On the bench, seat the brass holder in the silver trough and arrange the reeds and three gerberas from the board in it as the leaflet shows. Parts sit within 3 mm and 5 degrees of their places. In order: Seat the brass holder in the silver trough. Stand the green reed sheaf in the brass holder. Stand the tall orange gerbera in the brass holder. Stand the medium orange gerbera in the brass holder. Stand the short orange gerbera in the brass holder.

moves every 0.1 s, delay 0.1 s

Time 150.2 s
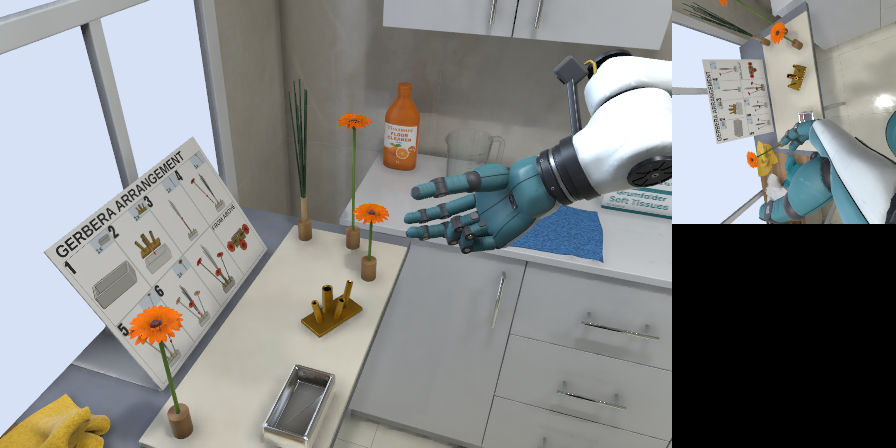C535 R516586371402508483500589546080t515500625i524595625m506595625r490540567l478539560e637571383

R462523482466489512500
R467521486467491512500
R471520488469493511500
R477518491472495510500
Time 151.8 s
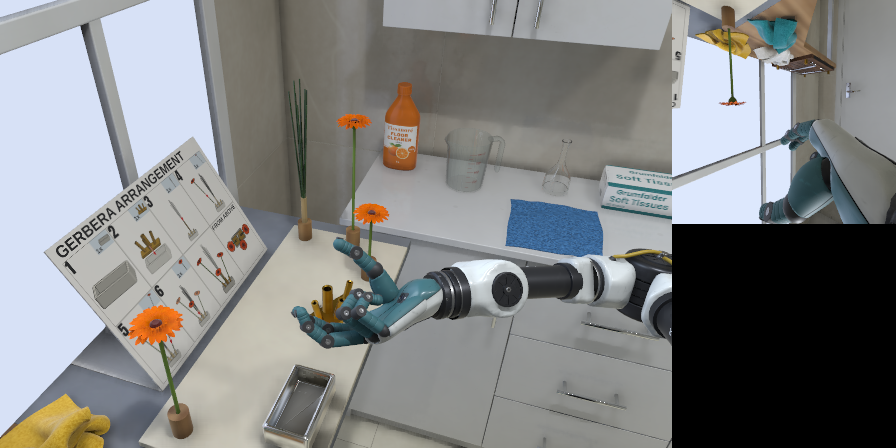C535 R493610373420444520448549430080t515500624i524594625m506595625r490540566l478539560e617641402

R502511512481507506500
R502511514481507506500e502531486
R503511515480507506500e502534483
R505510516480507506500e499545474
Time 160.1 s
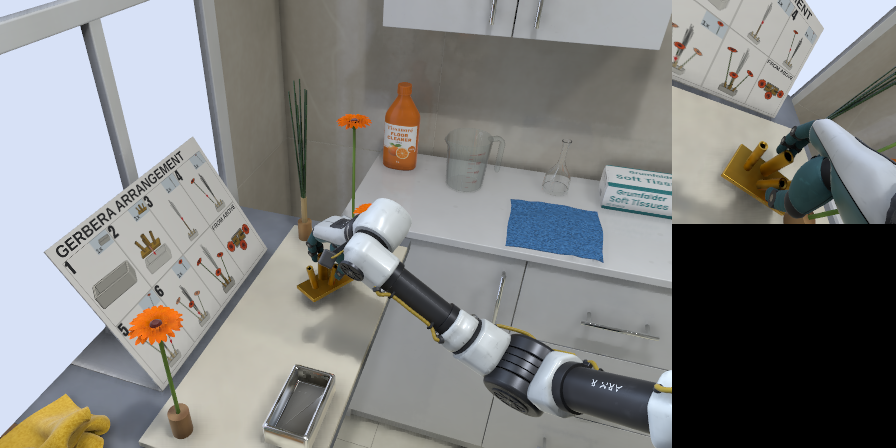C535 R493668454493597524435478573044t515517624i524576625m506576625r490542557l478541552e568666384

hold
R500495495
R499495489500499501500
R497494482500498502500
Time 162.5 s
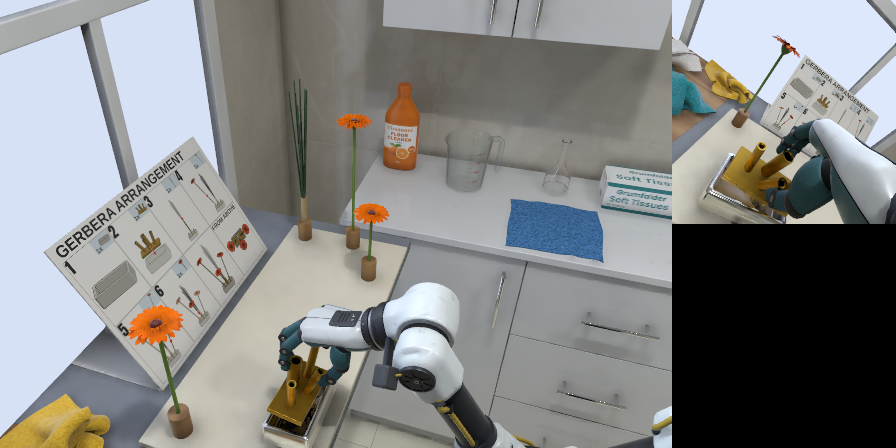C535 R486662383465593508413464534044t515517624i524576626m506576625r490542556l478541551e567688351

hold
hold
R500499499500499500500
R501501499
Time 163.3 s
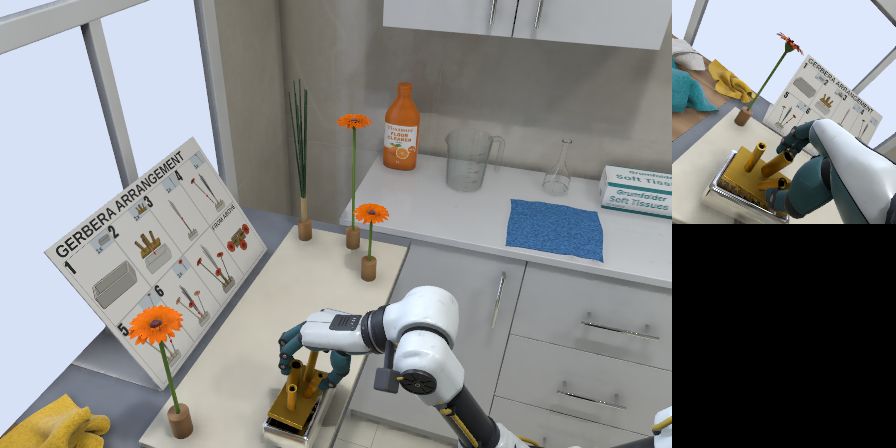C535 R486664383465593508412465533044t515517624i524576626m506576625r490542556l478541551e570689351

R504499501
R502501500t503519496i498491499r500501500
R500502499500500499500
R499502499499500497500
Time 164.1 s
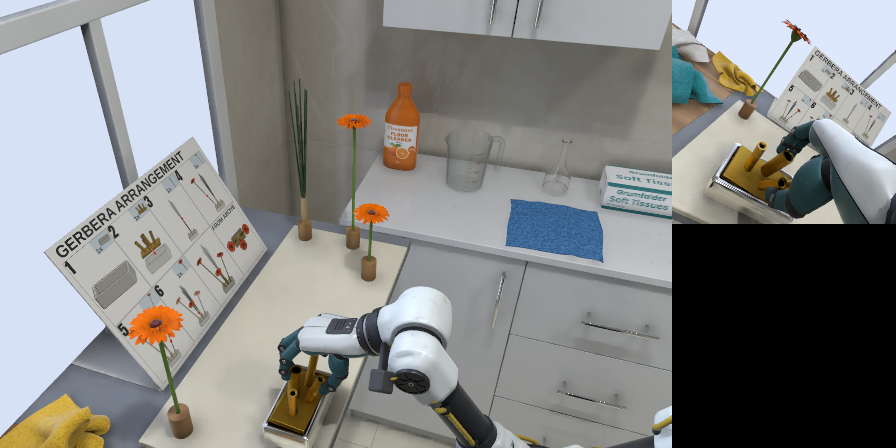C535 R485668384472596506410471533044t516517624i524576626m506576625r490543556l478541551e567688351

R498502497503500496500
R498501497503501496500
R498502497504500496500
R499502496504500496500
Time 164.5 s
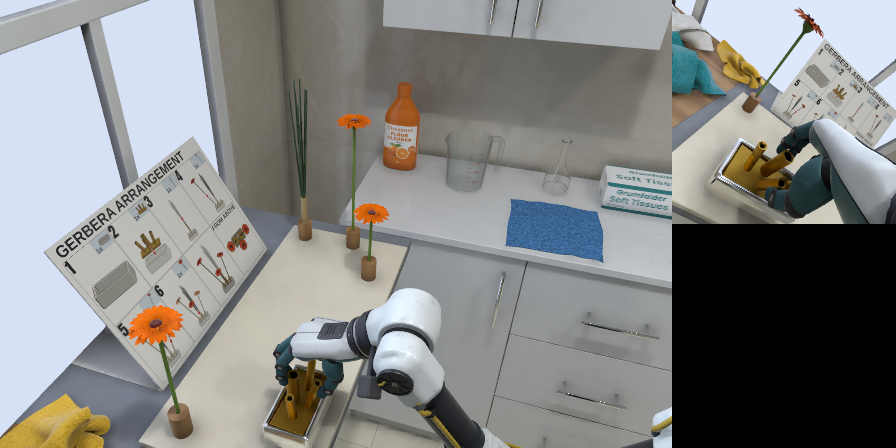C535 R484670383478597510408476532044t516517624i524576626m506576625r490543556l478541551e563688346

R500503496504500498500
R500502496505500499500
R500503497505500499500
R500502497
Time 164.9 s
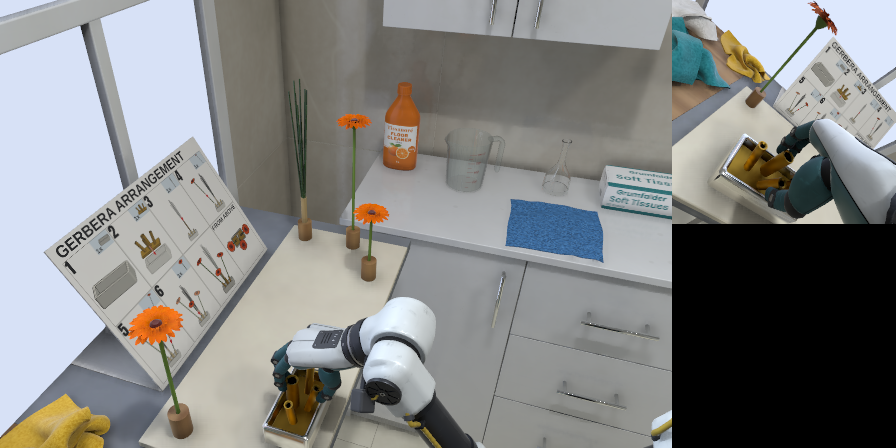C535 R484672383481597516407477530044t516517624i524576626m506576625r490543556l478541551e561689340

R501502498
Rt501519496i498490498
hold
hold
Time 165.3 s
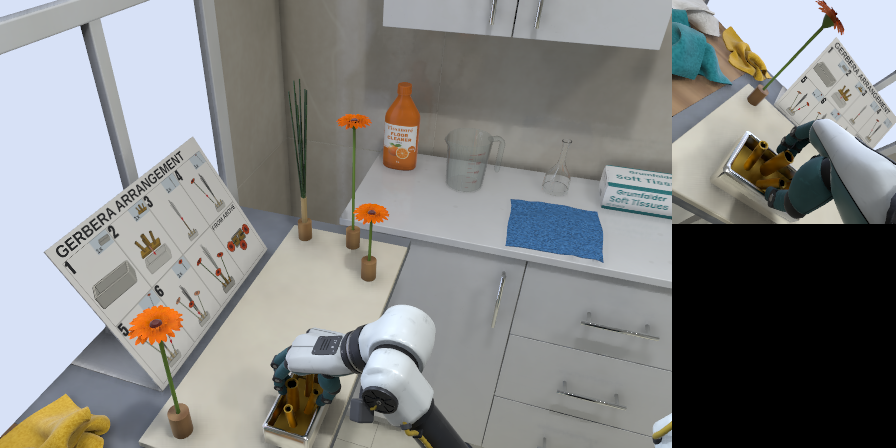C535 R484673383482597518407477530044t516518624i524577626m506576626r490543556l478541551e562689340

R501497499
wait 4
Rt500518496
hold
hold
R501498499500500500500t500514498i499493499m501493498
Rt500505500i500498500m500498500
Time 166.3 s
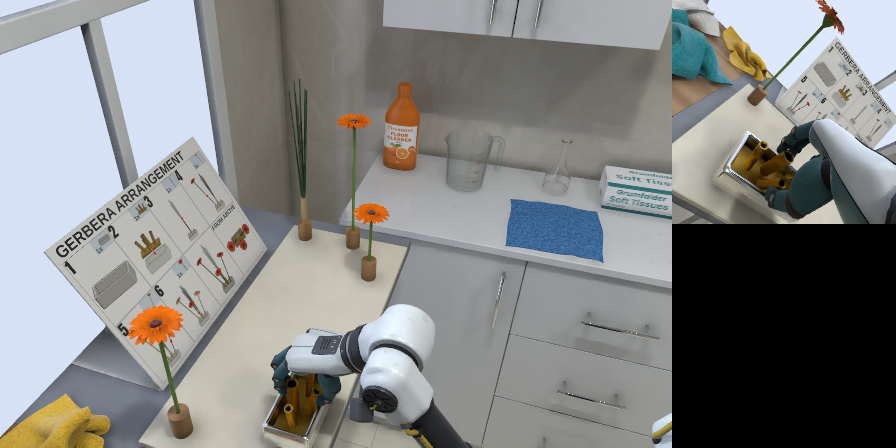C535 R484673383482597517407477530044t516517624i524577626m506576626r490543556l478541551e562689340

Rt500499500i500501500m500501500
Rt500497500i500503500m500503500
Rt500495500i499505500m500505500
Rt500492500i499507500m500508500r500499502l500499501
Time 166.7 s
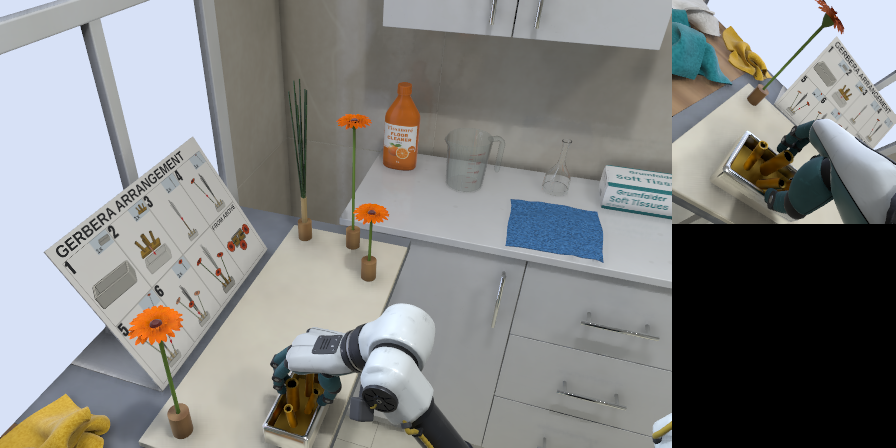C535 R484673383482597517407477530050t516515624i524580626m506580626r490543556l478541551e562689340

Rt500494500m500505500r500498506l501498505
Ri500502500r500499504l500499504
R500497498t499500500r500499503l500499503
R502491499r500500502l500500502
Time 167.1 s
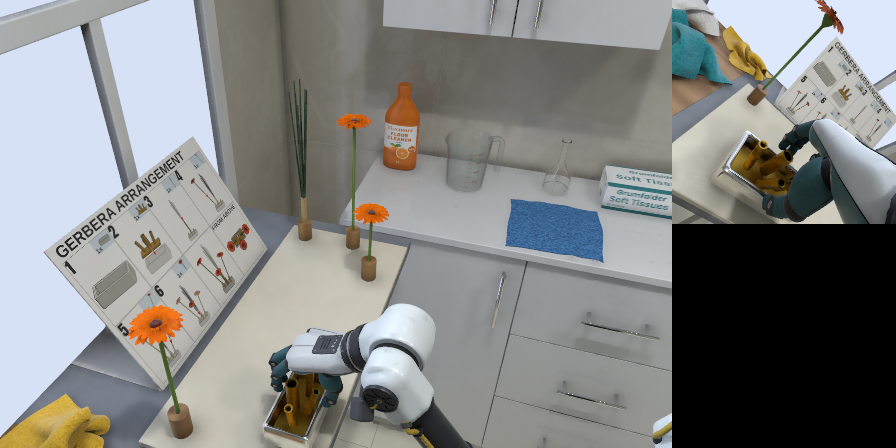C535 R484673383482597517407477530061t516509624i524585626m506585626r490541561l478540555e561689340

R505484501499501501500
R511481504495503504500r500500502l501500502
R517481507492503506500r500500502
R519484507492503505500r500500502l500500502
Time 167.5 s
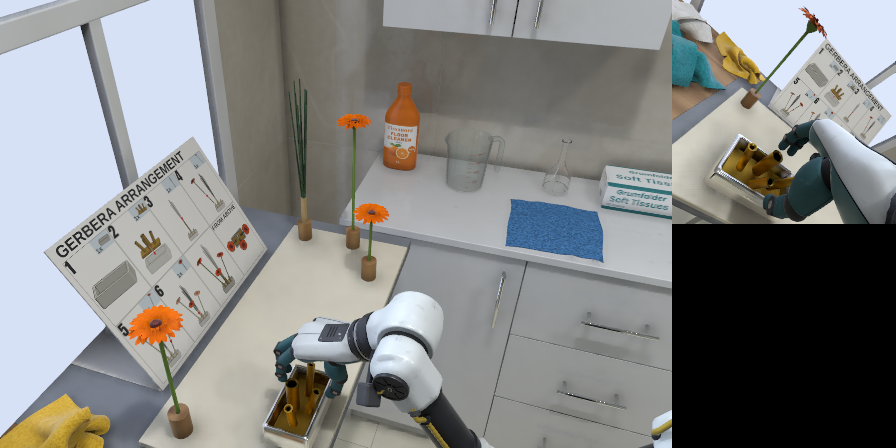C535 R488667384478597512409475534060t515510624i524585626m506585626r490541563l479539558e564688348

R516487505493502504500r500500502l500500502
R511490502495502503500
R507492500497501502500r500499501
R504495499498501501500r500499501
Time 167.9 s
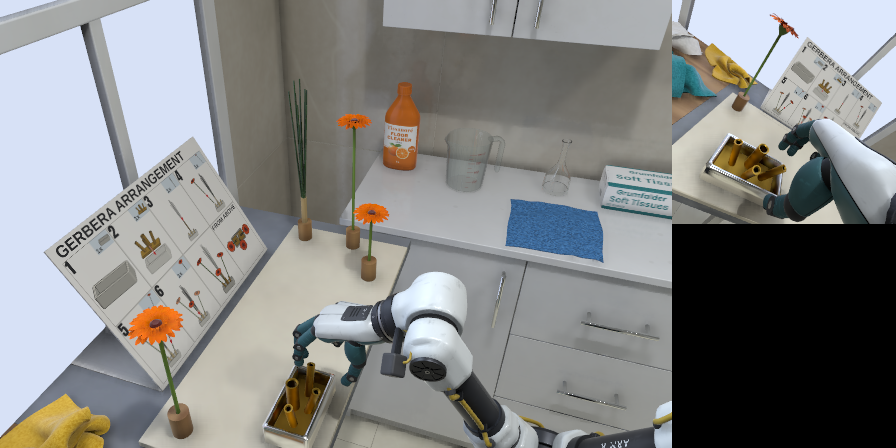C535 R493663386474596505412474539060t515510624i524584626m506585626r490541565l478539559e572687359

hold
hold
hold
B500499500
B498496501
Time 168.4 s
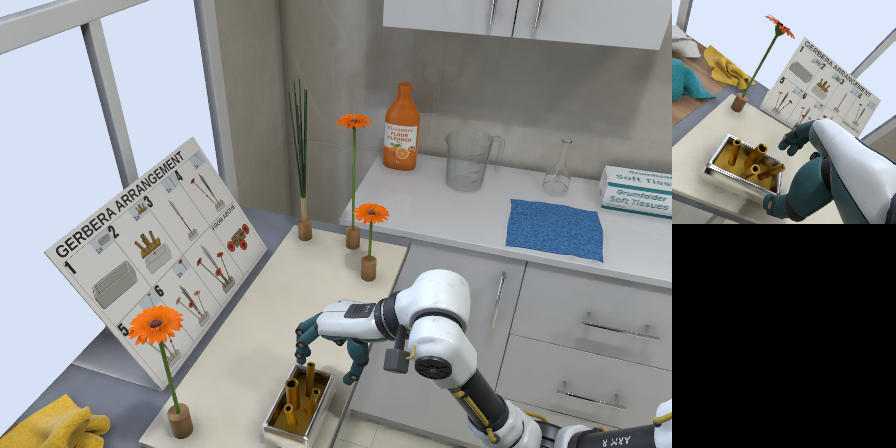C535 R493663386474596505412474539060t515510624i524584626m506585626r490540566l478539559e573686360

B496492503
B494488505
B492483506
B490479508
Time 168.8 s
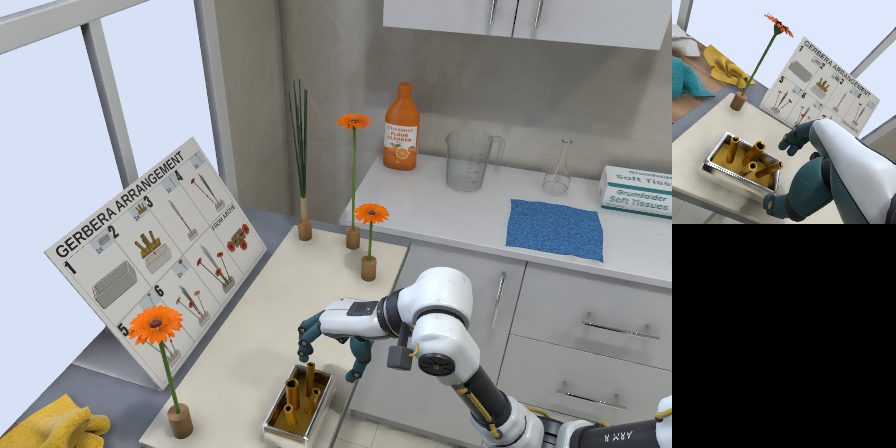C535 R495663388474596505411474538060t515510624i524584626m506585626r490540566l478539559e576686365

B489476509
B488473510
B486469511
B484466513
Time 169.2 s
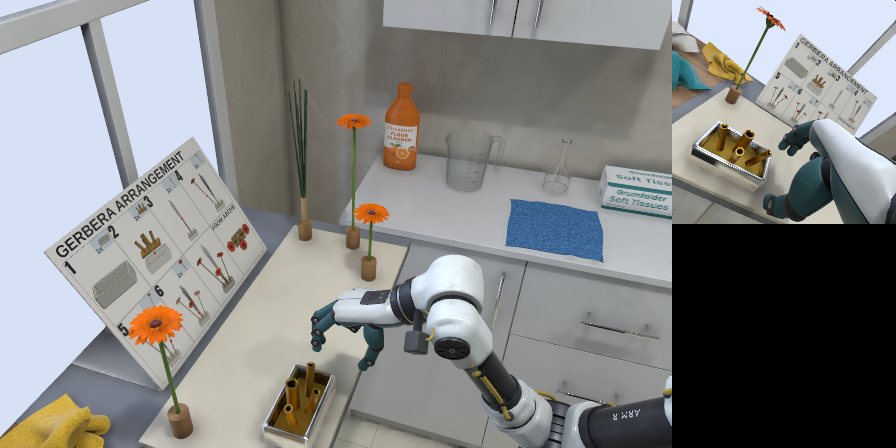C535 R500663394473596504410474536060t515510624i524584626m506585626r490540566l478539559e582686374

B483463513
B482461514
B481459515
B480457516
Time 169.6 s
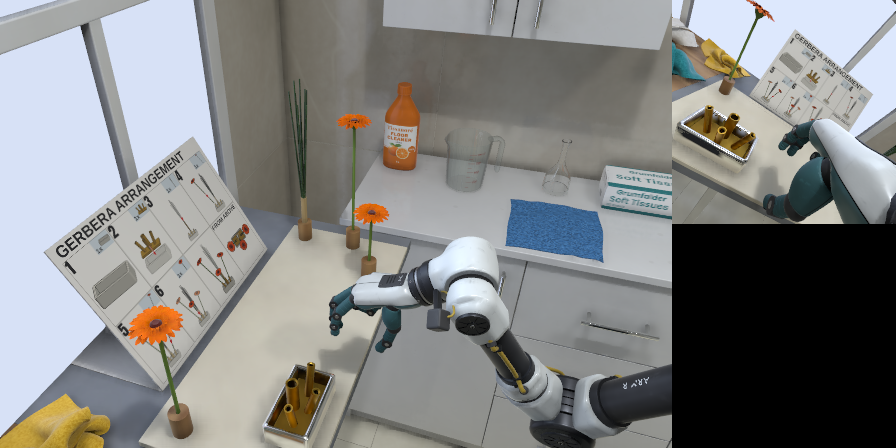C535 R509663405473596502409474531060t515510624i524584626m506585626r490540566l478539559e591686387

B480456516
B480455517
B480455516
B479454517
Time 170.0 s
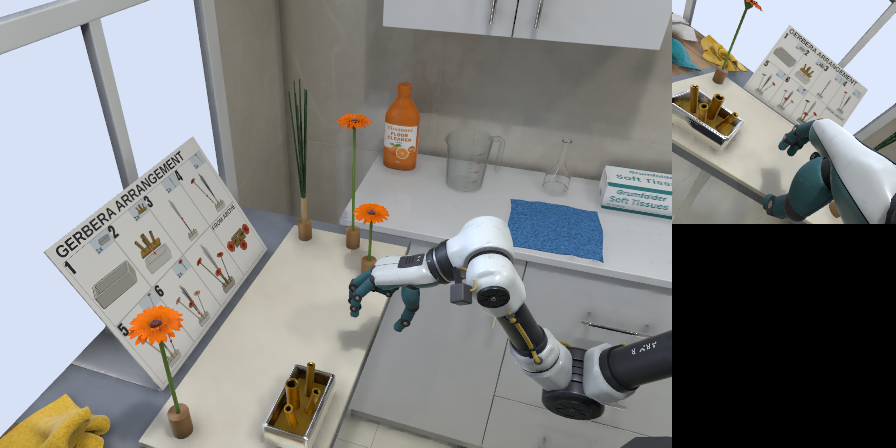C535 R517663417473596501407474527060t515510624i524584626m506585626r490540566l478539559e599686402

B479455517
B480457516
B480457515
B481459515
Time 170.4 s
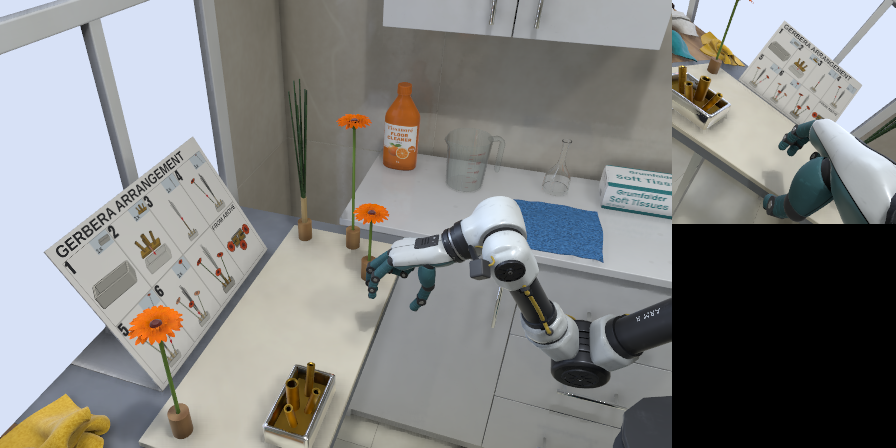C535 R525663429473596500406474522060t515510624i524584626m506585626r490540566l478539559e608686418

B482461515
B483463513
B484465512
B486468512
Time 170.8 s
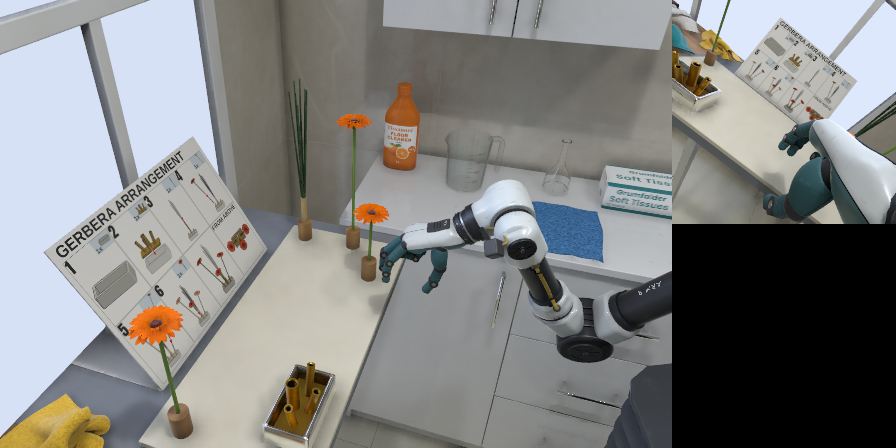C535 R531663439473596499405474518060t515510624i524584626m506585626r490540566l478539559e614686432

B487472511
B488475509
B490480507
B493484506
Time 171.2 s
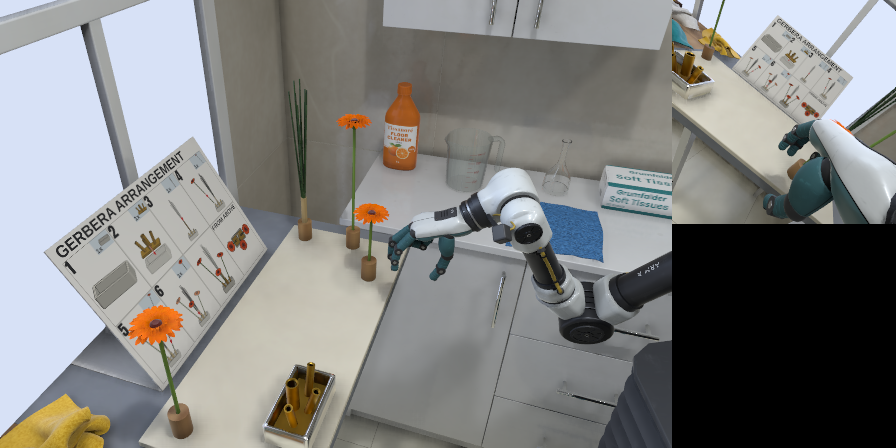C535 R534663446473596498405474516060t515510624i524584626m506585626r490540566l478539559e618687441

B494487505
B496491503
B498496502
hold
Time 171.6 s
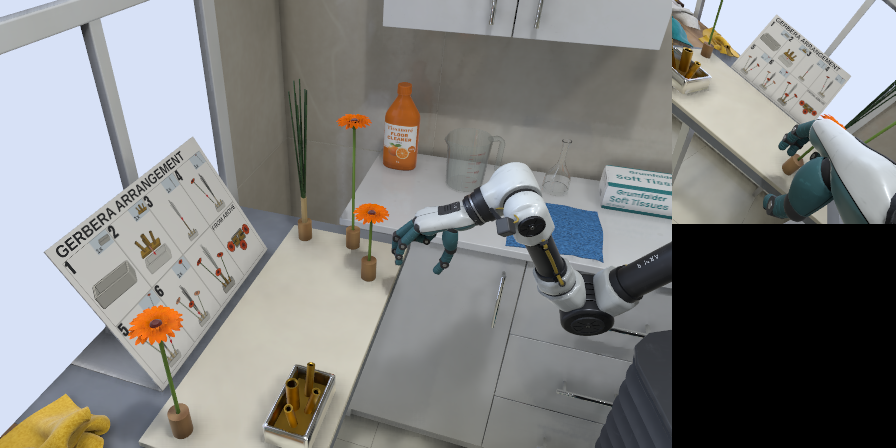C535 R536663449473596497405474514060t515510624i524584626m506585626r490540566l478539559e619686444

hold
hold
hold
hold
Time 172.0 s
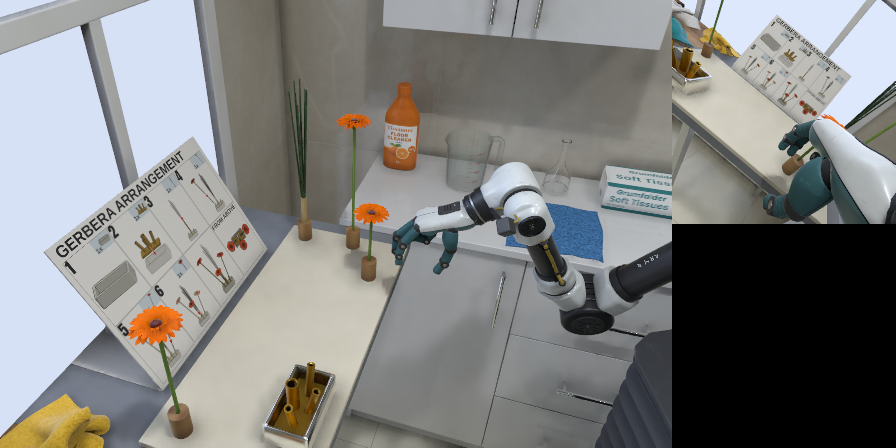C535 R536663449473596498405474514060t515510624i524584626m506585626r490540566l478539559e619686445

R501501499
R500509498e501510503
R500519498e500520504
R500527498500500499500e500527506
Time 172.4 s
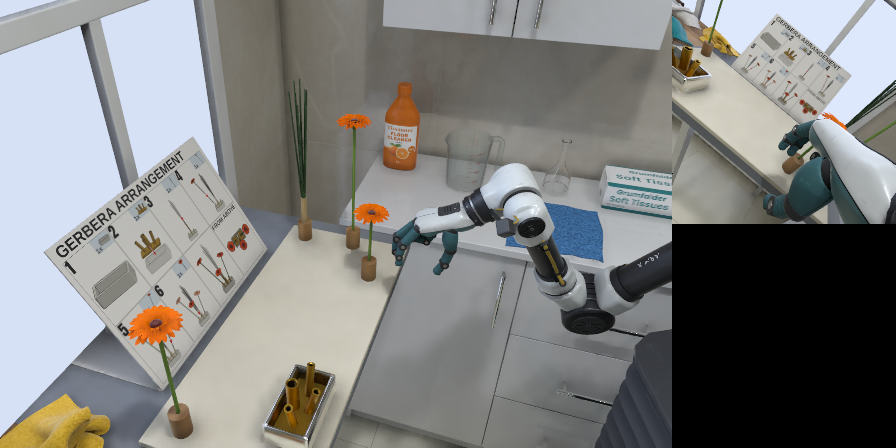C535 R536668449474596498404474514060t515510624i524584626m506585626r490540566l478539559e620691445

R500526499e502526507
R501522499e501523508
R502518499e500522509
R501514498e496521510
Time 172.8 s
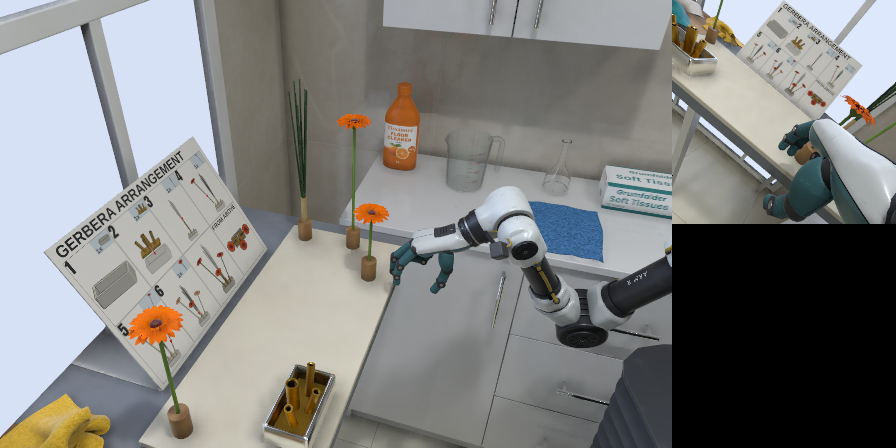C535 R536678449474597498404475514060t515510624i524584626m506585626r490540566l478539559e620701447

R501507498500500501500e493516510
R501500499
hold
hold
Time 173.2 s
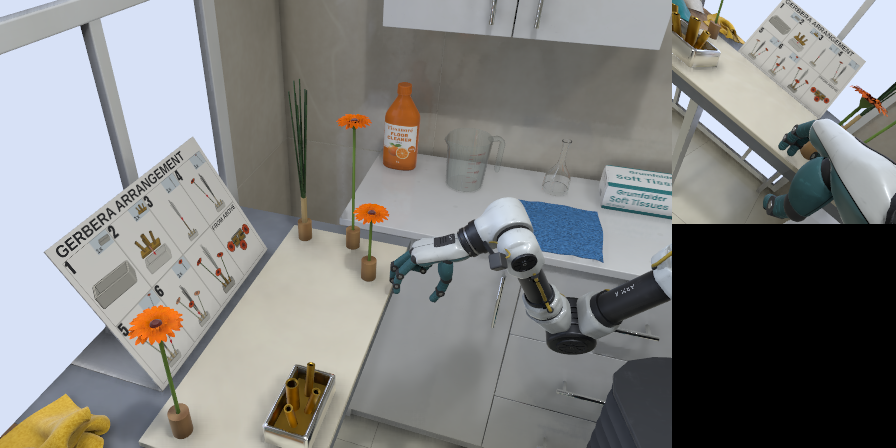C535 R536680449473596497405474514060t515510624i524584626m506585626r490540566l478539559e617705449

hold
hold
R499487497499498500500t500505500i500496499m500495499
R497472495498495500500
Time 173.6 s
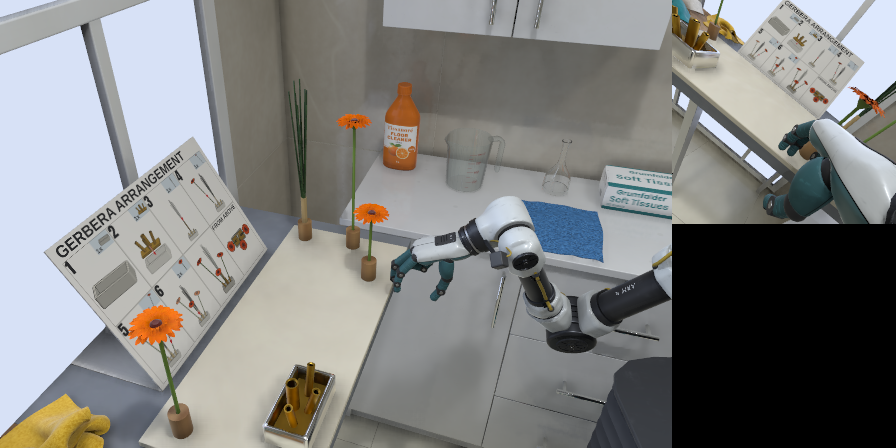C535 R536680449473596497404474514060t515510624i524584626m506585626r490540566l478539559e617704450

R495457494496493501500i500495500m500495500
R494448495494492500500t500504500i500495500m501495500
R493441500491493500500t500502500i500499500m500499500
R491438508489495499500t501508499i500496500m500496499r500500498l501500499
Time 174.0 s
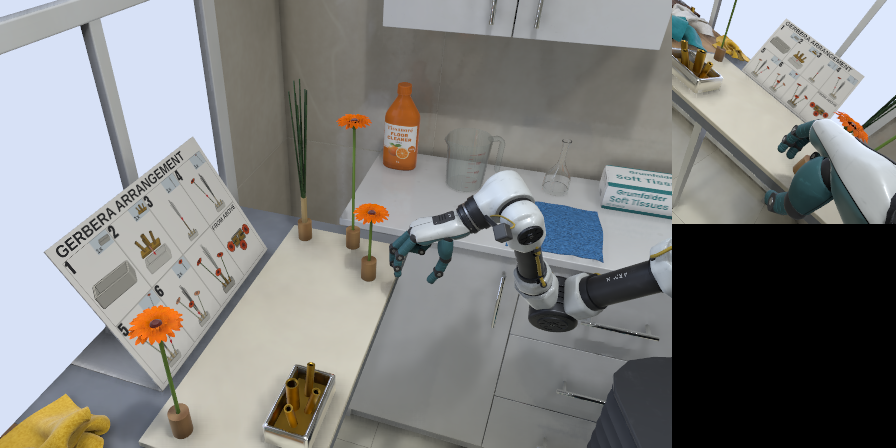C535 R533659447474596486403475506047t515516624i524578625m506578625r490540566l478539559e606690463

R490444523485500499500t500502500i500498500m500498500r500501500l501500500
R490452537481505499500t501509499i500494500m500494499r500500498l500500498
R490466552479510499500t500498500i500500501m500500501r500500501l500500501
R490478561479514500500i500501500
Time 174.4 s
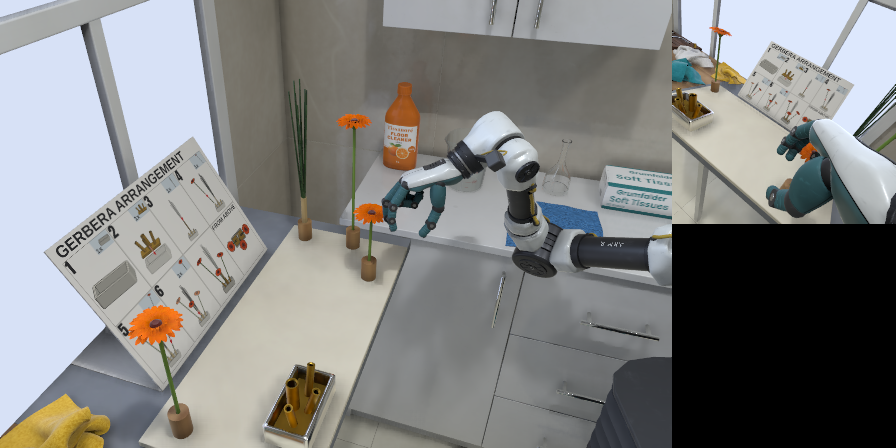C535 R529640460475590465403480516037t516522624i524574625m506574625r490540565l479539558e610668483

R490490565480516501500
R489496565481517502500m500501500
R487501565481517504500
R484505564481517505500
